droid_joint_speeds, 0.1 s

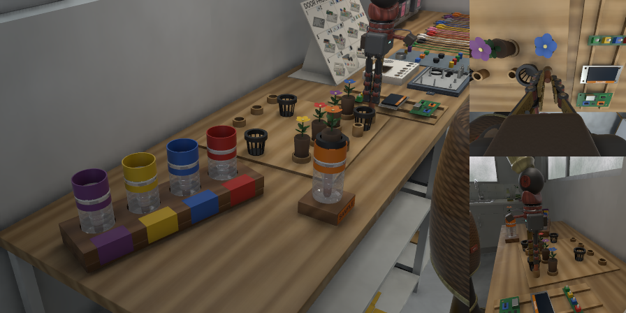R joints 17 24 34 93 1 28 -39, 551 -156 92, 0 1 -100, 36 -93 0, 15. Torso joints 295. Base. Camera -304 927 614, 72 -51 -47, -59 -81 -3

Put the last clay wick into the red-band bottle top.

[0.01, -0.09, -0.04, 0.04, 0.00, 0.08, -0.01, 0.91, 0.000, 0.000, 0.000, 0.00]
